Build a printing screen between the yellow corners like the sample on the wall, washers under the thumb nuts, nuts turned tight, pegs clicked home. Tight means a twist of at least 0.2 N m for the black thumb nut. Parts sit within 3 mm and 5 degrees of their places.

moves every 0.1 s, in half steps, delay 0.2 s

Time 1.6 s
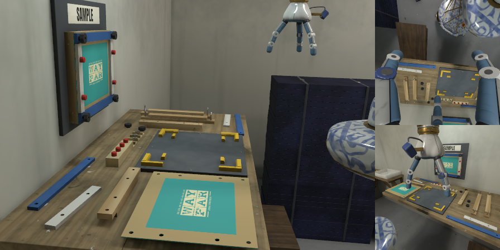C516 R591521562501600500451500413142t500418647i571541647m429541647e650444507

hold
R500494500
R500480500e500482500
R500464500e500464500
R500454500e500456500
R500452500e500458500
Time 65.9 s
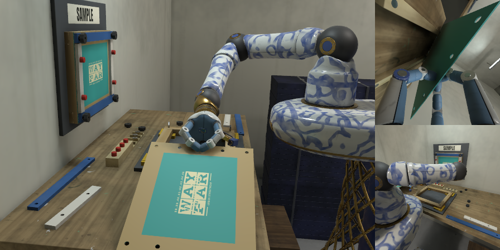C516 R510571447489523403497403477000t500490631i503503632m493503632e546521574

R502480534484500502500
R501488559
R502492580
R503494592
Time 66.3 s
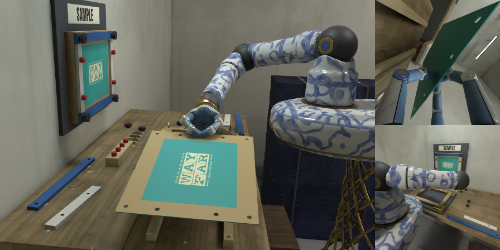C516 R511565452489508401499400492000t500490632i503503632m493503632e553530580

R503496596e545456537
R504496598e547454534
R504496598e546462529
R502496598e543462525
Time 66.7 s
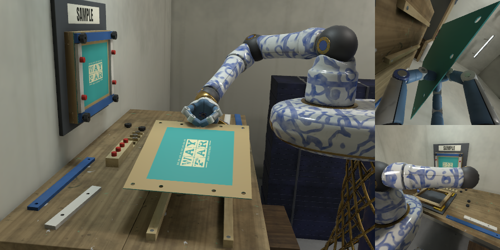C516 R511564472489508401499400492000t500490631i503503632m493503632e563522588

R502496598
R502496598
R502494598
R502496598
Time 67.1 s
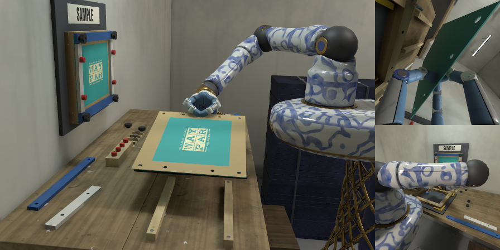C516 R512563493489508401499400492000t500490631i503503632m493503632e573513594

R502496598
R502496598
R502496598
R502496598
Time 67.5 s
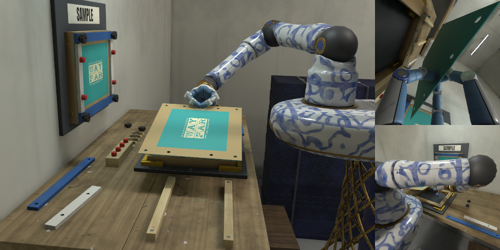C516 R513562515489508401499400493000t500490631i503503632m493503632e581509597

R501496596498500500500
R502496588
R500498574
R499510549
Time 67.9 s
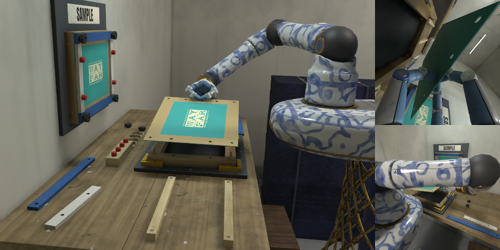C516 R513561536488507401499400493000t500490631i503503632m493503632e586508598

R500518525
R500514510
hold
hold
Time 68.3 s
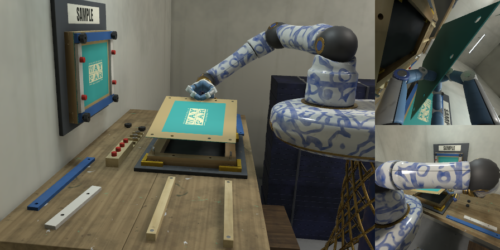C516 R514563545489507401499400493000t500490631i503503632m493503632e586511599

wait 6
R498502498502498500500
R498504498504498499500
R497504497506498499500
R497504497506496499500
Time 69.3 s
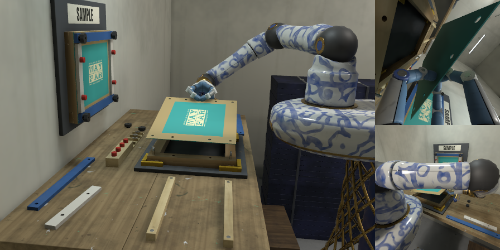C516 R514564545489507401499400493000t500490631i503503632m493503632e585511599

hold
hold
hold
hold
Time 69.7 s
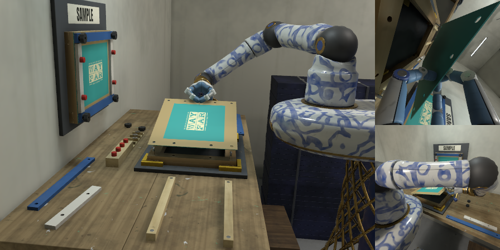C516 R513565545491511401498401489000t500490631i503503632m493503632e583510598

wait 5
R502506500
R502514500500502500500
R500518500
R500518500
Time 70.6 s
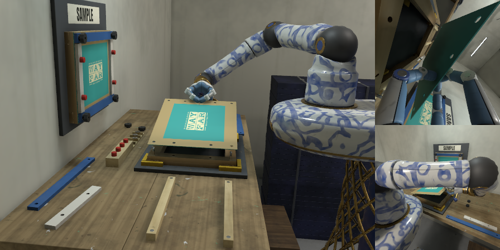C516 R513566545491511401498401489000t500490631i503503632m493503632e584510598

R500520500
R500520500
R500518498
R502516498
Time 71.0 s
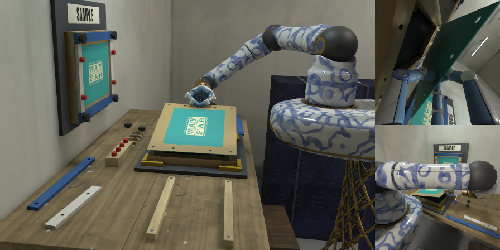C516 R513570545491511401498401489000t500490631i503503632m493503632e583513598

R500510500
hold
R500500500
hold
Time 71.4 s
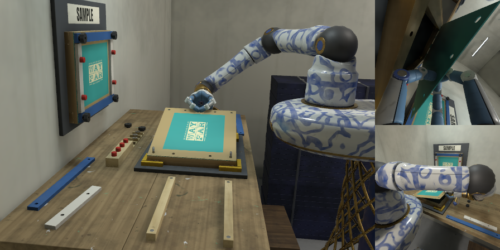C516 R513573545491511401498401489000t500490631i503503632m493503632e582515598

Rt500516488i479487477m521488479
Rt500512491i482489483m518491484
Rt500509494i486491488m514493489
R500502502506500501500t500507495i488492490m512494491
R501506504516500498500t500506496i490493492m510495493
R501510506526502498500i491494493m509496494
R501512506532502497500t500505497i492495494m508497495
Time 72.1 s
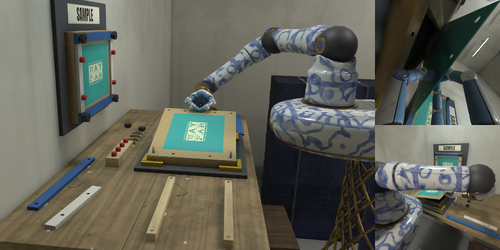C516 R513574545491513401498401487000t500489632i503503632m493503632e582515598

R501512506534502496500i493495494m507497495
R501514506536502496500t500504497i493495494
R501514504538502495500
R500512500538500495500i493495494m506497495
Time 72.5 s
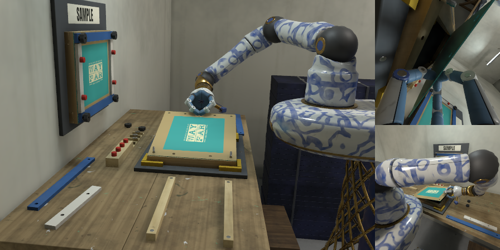C516 R514577546490534407496406466000t500488633i504503633m493503633e583504597

R500512498538500495500i494495495m506497496
R499514496538500495500
R501512496536500498500
R499510496534500496500
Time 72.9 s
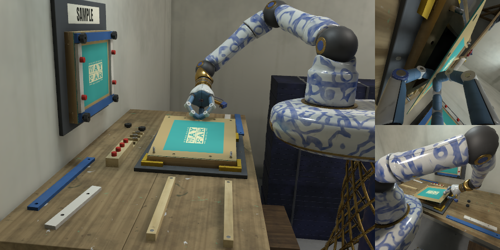C516 R514581546491559420493419442003t500486634i504504633m492503632e580490593

R500508498528500496500
R500506498518500498500
R500502500510500500500m506498497
hold
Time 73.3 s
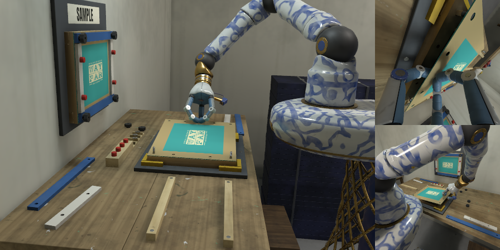C516 R514584546493576436491435424004t500484636i504503632m492503632e576478587

hold
R500500500502500500500
Rt500509493i495496496
R501500504t500503495i502500499m499502499
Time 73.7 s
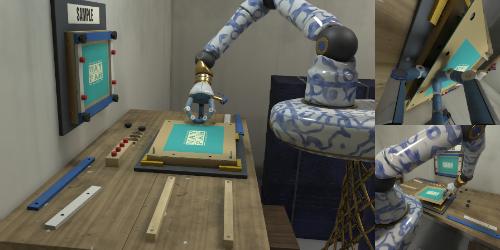C516 R514584546493579439491439422004t500483636i504503632m492503632e575476585

R502500508504500499500t500493497i514507501m488508501
R501500512506500499500t500486498i523512501m481512501
R501498514t500485499i523511501m482511501
R501498512502500500500t500490500
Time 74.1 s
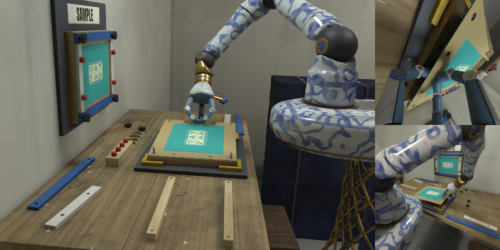C516 R514584547493580440491440421009t500482635i506506631m490505631e575476585

R503500512502500500500t500496500i506503500m495503500
Rt500500499i501501500
R500500502
hold
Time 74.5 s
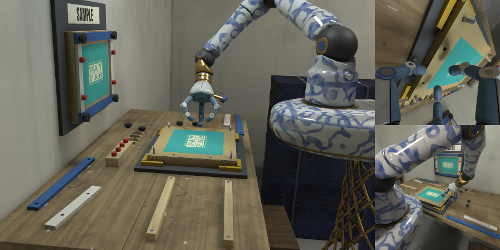C516 R514584550494581442490442419049t500467634i528516633m473516632e575475585

hold
R502486502t500502500i498498500m502499500
R505474505502504500500i497498499m503498499
R519478520508520498500t500506498i491495496m508495496
R534490539514538497500t500499500i499499500m501499500
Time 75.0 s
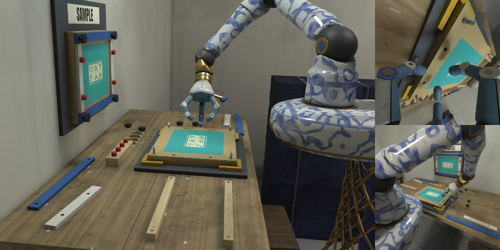C516 R514583551494581442490442419047t500468633i527516633m473516632e576474584

R550498558521552493500t500506498i493496498m506496498
R559502571524564490500t500499500i503502502m497502502
R563506576524570486500t500499501m497502502
R563508576523570483500t500497501
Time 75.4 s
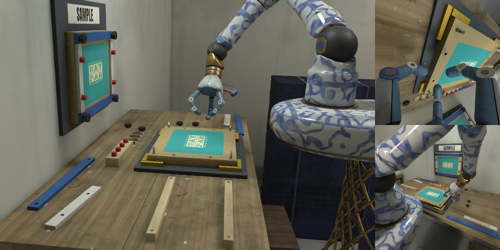C516 R521581559483587454468451419038t500471632i522513631m478513631e584464581

R561510576520568479500
R559512577517568478500
R559516577515568474500
R557520577512568473500
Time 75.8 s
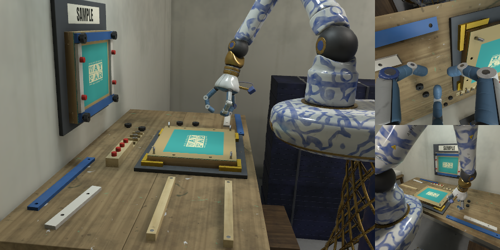C516 R535583576477595480425469442042t500471633i525514632m475515633e588453572

R552522574508566473500e435508476
R549524569504560474500
R536526551504544481500
R522526532501526487500
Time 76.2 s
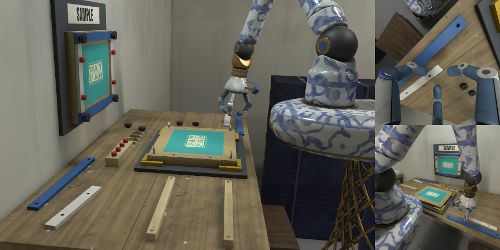C516 R548587593490599497402489486043t500470632i525515632m475515633e579452566

R509516512500512492500
hold
hold
R500500500
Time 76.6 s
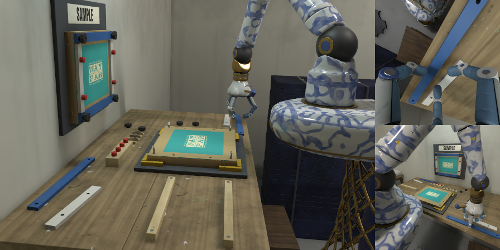C516 R554592601500600499400500509043t500470632i525515632m475515633e572457567

hold
hold
hold
R502516500
R502530500
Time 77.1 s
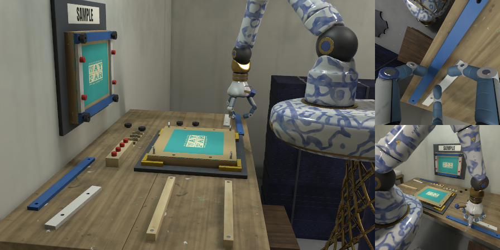C516 R554592601500600500400500509043t500470632i525515632m475515633e571457567

R500528500
R500520500
R504512499
R510506500
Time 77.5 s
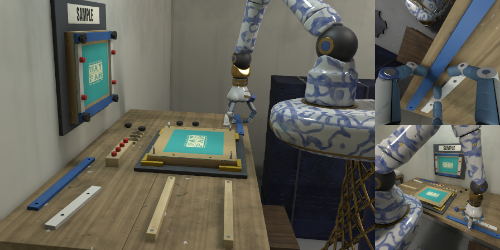C516 R554597601500600500400500509043t500470632i525515632m475515633e570460570

R512502499
R512500499
R508504498
R502506500
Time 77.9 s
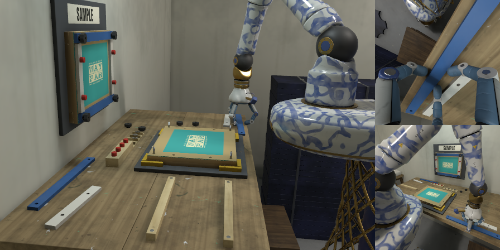C516 R556598601500600500400500509043t500470632i525515632m475515633e570461571

R500506500
R500502500
hold
Ri501500501
Rt500504501i498499501m502499501
Rt500506500i496498500m504498500
hold
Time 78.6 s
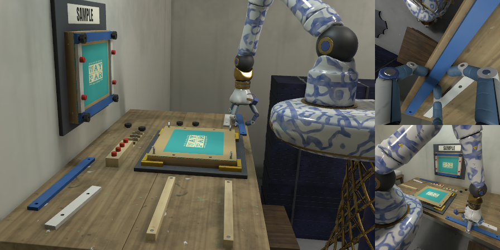C516 R557599601500600500400500509042t500470632i525515632m475515632e571461572

Rt500504500i496497500m504497500
Rt500498500i496497500m500500501
Rm499500500
Ri496497500
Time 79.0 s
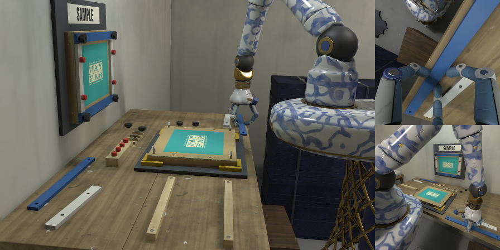C516 R557599601500600500400500509035t500475632i522513632m478513632e571461572

Rt500501500i499499500m501499500
Rt500504499i497498498m505497498
Rt500507497i494496496m509495496
Rt500507497i493495495m508495495
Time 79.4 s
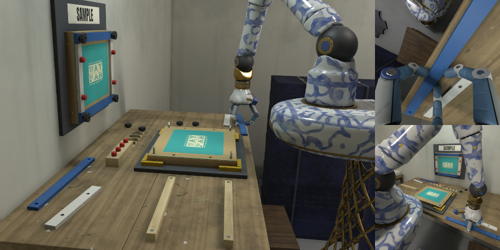C516 R557599601500600500400500509033t500473632i519511632m478513632e571461572

Rt500508497i493494496m506495497
Ri495494497
Rm503495499
Ri497494497
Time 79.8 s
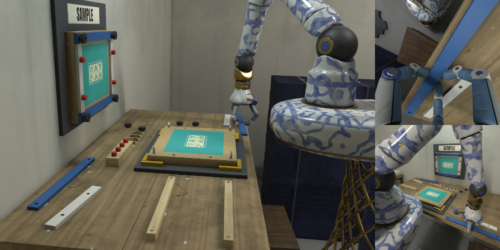C516 R557599601500600500400500509026t500475632i515511630m484511630e571462572

hold
Ri498493497m502494498
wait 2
R499482494
R497462486
R492452463i499492498m501493498
R486450438
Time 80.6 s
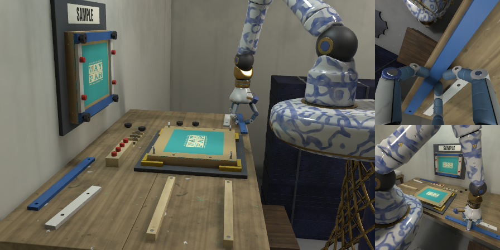C516 R557598601500600500400500509025t500475632i515511631m485511631e571460571

R479456419
R477466409500502502500
R476474405t500508496m500493498
R478480403
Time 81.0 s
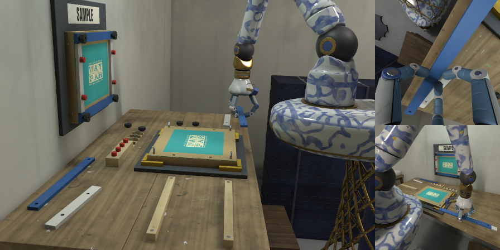C516 R553587586500600500400500509025t500475632i515510631m485511631e571451559

R478484403498500500500
R476486403
R476488403498500502500
R475490401i495495496m504496496
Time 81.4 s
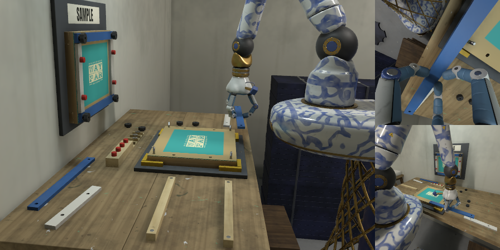C516 R548583567499600501401499510025t500475632i515510631m485510631e570444544

R475492401
R475494401498500502500
R478494403
R478496403
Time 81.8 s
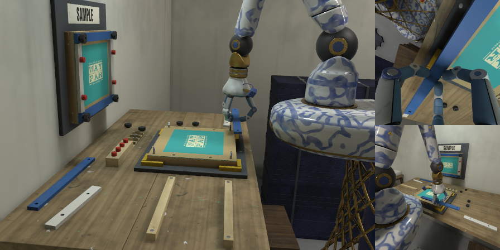C516 R542580543498600501401498510024t500475632i513511631m486511630e568441530

R476500405498502500500
R478502413
R484504432498500502500
R490506455
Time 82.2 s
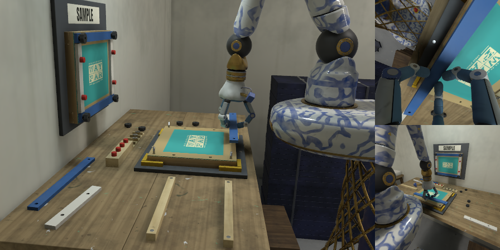C516 R537580523497600502401497511024t500475632i513511631m486511630e567441516

R495504479
hold
hold
R500498500
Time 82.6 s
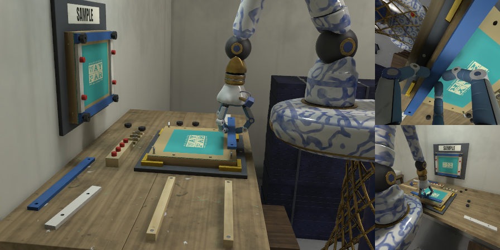C516 R535581515496600501401496511024t500475632i513511631m486511630e565442509

hold
Ri498494497m502494498
hold
hold
hold
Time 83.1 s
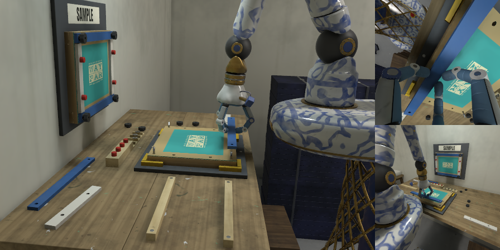C516 R535581514496600501401496511024t500475632i513511631m486511630e566442510

R500506500t500507497i497495497m503495497
R498512500498500502500
R498514500
R500512500498500502500
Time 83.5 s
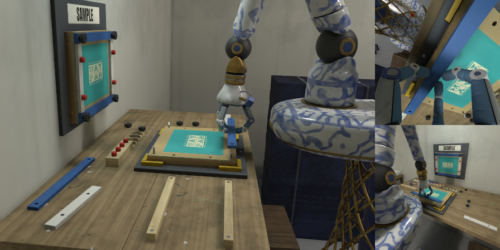C516 R535581514496600501401496511024t500475632i513511631m486511630e565442510

R500512500
R500510500
R500506502
hold
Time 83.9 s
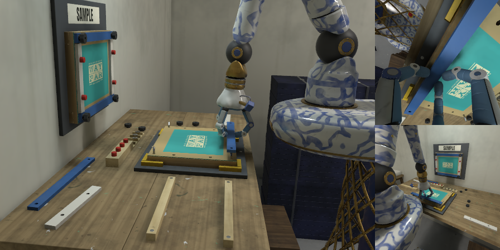C516 R535584514494600500401494511024t500475632i513511631m486511630e562444512

hold
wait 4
R500506500
R500512500
R500514500502500500500
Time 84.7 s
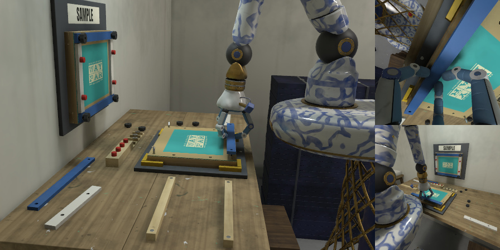C516 R535585515494600500401494511024t500475632i513511631m486511630e561444512

R500512500
hold
hold
hold
